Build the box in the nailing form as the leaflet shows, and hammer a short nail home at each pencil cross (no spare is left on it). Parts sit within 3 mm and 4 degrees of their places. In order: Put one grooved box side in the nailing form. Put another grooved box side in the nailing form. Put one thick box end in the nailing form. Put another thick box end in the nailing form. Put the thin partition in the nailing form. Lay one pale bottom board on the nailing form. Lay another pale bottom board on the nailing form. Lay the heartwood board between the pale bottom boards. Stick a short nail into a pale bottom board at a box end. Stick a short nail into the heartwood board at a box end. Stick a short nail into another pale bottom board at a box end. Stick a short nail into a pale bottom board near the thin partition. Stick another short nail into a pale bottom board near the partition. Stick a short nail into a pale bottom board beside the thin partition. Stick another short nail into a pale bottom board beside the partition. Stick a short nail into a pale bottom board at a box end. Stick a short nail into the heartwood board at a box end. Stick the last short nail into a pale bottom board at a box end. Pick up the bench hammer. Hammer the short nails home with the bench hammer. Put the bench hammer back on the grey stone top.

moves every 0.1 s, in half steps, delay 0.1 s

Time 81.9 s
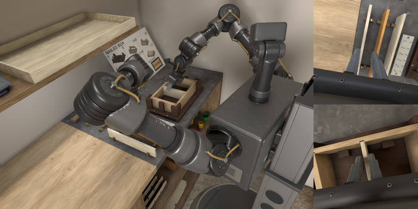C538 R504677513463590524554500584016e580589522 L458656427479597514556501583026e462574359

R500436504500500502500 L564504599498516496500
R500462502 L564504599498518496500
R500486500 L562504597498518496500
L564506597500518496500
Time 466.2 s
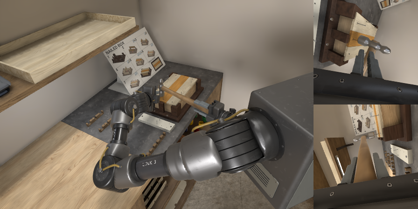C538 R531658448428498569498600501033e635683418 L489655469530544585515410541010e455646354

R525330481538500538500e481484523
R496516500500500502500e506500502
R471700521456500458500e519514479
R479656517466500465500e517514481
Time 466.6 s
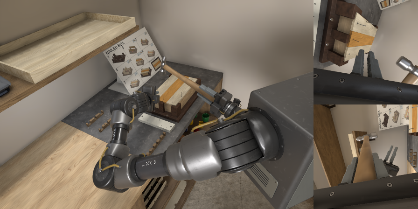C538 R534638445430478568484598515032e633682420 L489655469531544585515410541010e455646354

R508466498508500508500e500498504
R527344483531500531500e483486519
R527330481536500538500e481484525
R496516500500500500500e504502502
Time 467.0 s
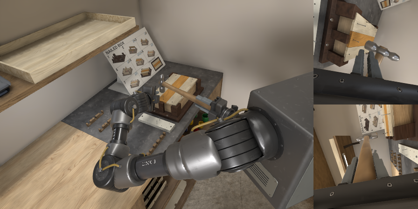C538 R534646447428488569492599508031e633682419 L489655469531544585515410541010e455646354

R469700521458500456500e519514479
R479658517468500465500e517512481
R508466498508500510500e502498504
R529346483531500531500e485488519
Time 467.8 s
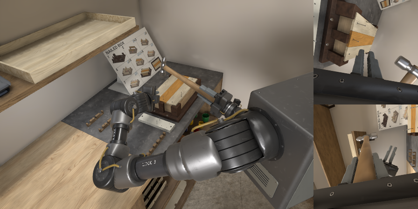C538 R535639445429478568485598515032e633681420 L489655469531544585515410541010e455646354

R508462496510500510500e500498504
R527346483533500533500e487488519
R527330481536500538500e479484523
R496518500500500502500e504500502
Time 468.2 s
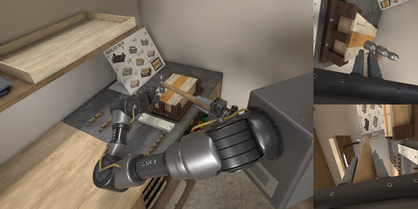C538 R534647447428488569492599509032e634682419 L489655469531544585515410541010e455646354

R469700521458500458500e517514479
R479658519466500465500e517512481
R508462498508500510500e500498506
R529344481533500533500e485488519
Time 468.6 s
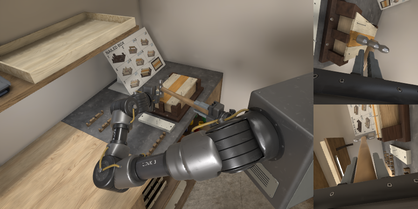C538 R531660448428498569498600501033e635683418 L489655469530544585515410541010e455646354

R531306477542500546500e477480529
R523366483534500535500
R512440493515500515500
hold
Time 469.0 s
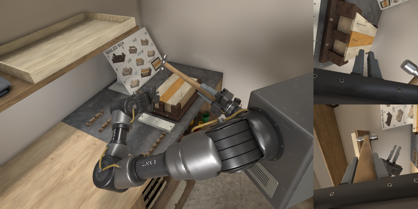C538 R536631444431470566478595521032e632680422 L489655469531544585515410541010e455646354

R500496500
hold
hold
R500498500504502504500
R484580509485504487500
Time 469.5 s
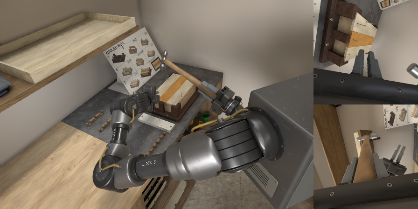C538 R536630444431470566478595521032e632680422 L489655469531544585515410541010e455646354

R461724524454502452500e518524461
R467730521452500450500e523520471
R496560506490500490500e512504499
R522394489525500525500e497490516
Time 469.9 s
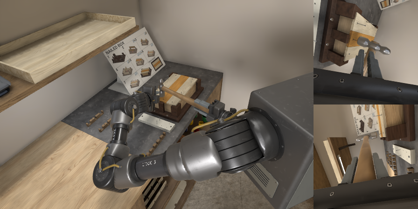C538 R531659447429499570499600500032e634683417 L489655469530544585515410541010e455646354

R531312481538500538500e477482527
R513406487523500525500e491490514
R478628511475500473500e511510485
R469704521456500454500e517516473
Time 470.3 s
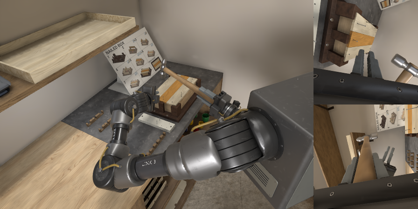C538 R535638445431476568483597517032e632681420 L489655469531544585515410541010e455646354

R492570508487502487500e510506492
R520402489523500521500e497492514
R529326483534500535500e481484525
R512416491519500521500e493494512
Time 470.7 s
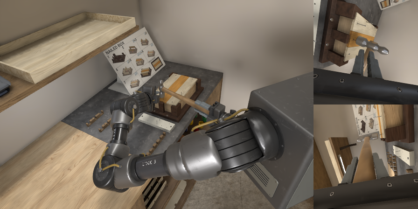C538 R533655447429494570497600505032e634683418 L489655469530544585515410541010e455646354

R477630513475500475500e511508487
R471704521456500456500e517516477
R494564506487500487500e510504494
R520398489521500519500e495492512
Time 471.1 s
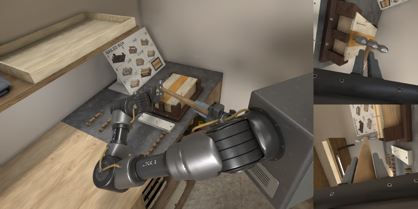C538 R531661448429498570499600501033e634683417 L489655469530544585515410541010e455646354

R529318483534500535500e479484525
R512412491515500517500e487492513
R478628511469500469500e505508486
R471702519456500456500e515514475
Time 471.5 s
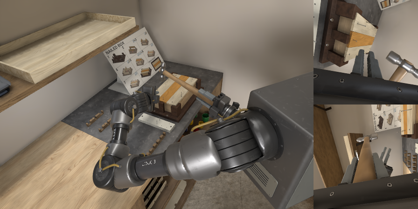C538 R534641446431479569485598515032e633682420 L489655469531544585515410541010e455646354

R496558506490500490500e508506494
R522400491523500519500e497494512
R529318483536500534500e484494507
R512410491515500517500e493504484
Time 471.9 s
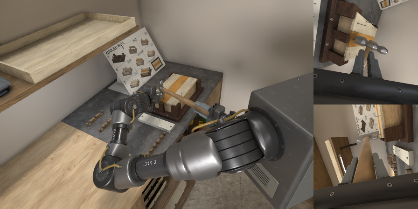C538 R533656447429492570495600506032e635683418 L489655469530544585515410541010e455646354

R478628509471500471500e510518464
R471702517456500456500e517516469
R496558506490500490500e508504494
R522400491521500519500e497494512
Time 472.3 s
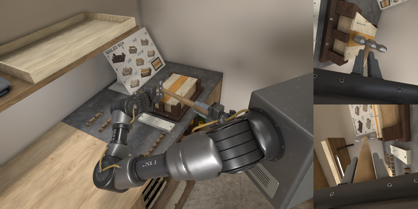C538 R530662447429499570499600500033e635685414 L489655469530544585515410541010e455646354

R531320483534500535500e481486523
R514408489517500517500e486492511
R478628511471500471500e505506486
R471704519458500456500e515514475
